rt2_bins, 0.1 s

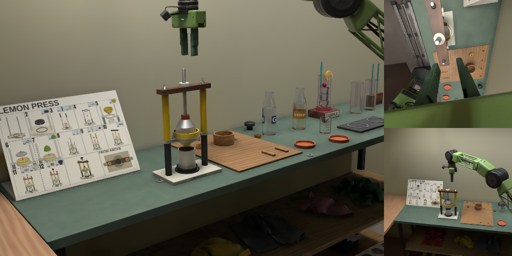R 1001 256 384, 0 0 -100, 86 -52 0, 34. Base. Camera 583 1677 536, 27 -93 -25, -96 -27 -3

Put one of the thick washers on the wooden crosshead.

0 125 112 117 128 128 128 177 128 128 128
